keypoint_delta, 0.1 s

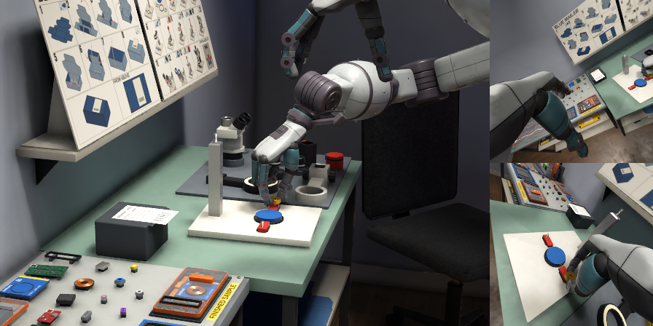R 75 614 1735, 0 100 0, -90 0 -43, 7, tips 16 38 153, 28 77 156, 9 55 88. L 151 236 1269, 0 100 0, 98 0 -22, 119, tips 22 14 152, 30 -130 154, 6 -130 154. Base. Camera 662, 0 30 96, 100 -1 0

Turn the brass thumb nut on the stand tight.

R500500500494501497507501503t507508498i497493498m500500500 L500500500 B500500500
